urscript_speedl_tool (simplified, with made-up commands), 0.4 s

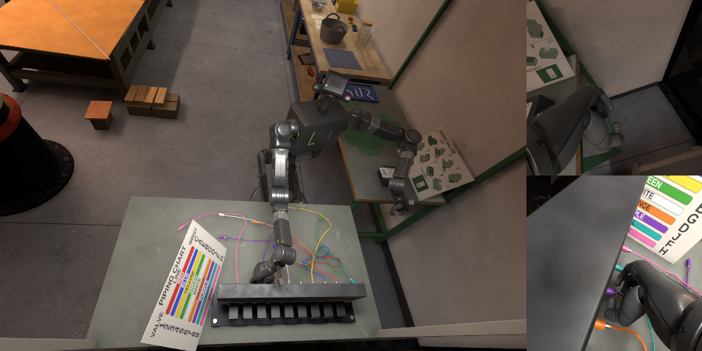R 177 1156 208, 23 91 -34, -97 24 1, 14, tips 17 27 107, 17 68 108, 6 43 74, -10 40 66, -21 39 59. L 906 1093 570, -7 93 -36, -99 -12 -12, 14, tips 17 -27 106, 17 -68 108, 6 -44 74, -10 -41 66, -21 -39 60. Base. Camera 2057, 12 81 57, 99 -15 0

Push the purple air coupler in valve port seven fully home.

right: speedl(in_tool([-0.001, -0.001, 0.019, 0.00, 0.00, 0.00]), a=5)
right: rq_move(218)
right: set_thumb([0.000, 0.000, 0.000])
right: set_index([0.000, 0.000, 0.000])
right: set_middle([0.000, 0.000, 0.000])
right: set_ring([0.000, 0.000, 0.000])
right: set_little([0.000, 0.000, 0.000])
left: speedl(in_tool([-0.001, -0.001, -0.001, 0.00, 0.00, 0.00]), a=5)
left: rq_move(217)
left: set_thumb([0.000, 0.000, 0.000])
left: set_index([0.000, 0.000, 0.000])
left: set_middle([0.000, 0.000, 0.000])
left: set_ring([0.000, 0.000, 0.000])
left: set_little([0.000, 0.000, 0.000])
set_base([0.000, 0.000, 0.000])
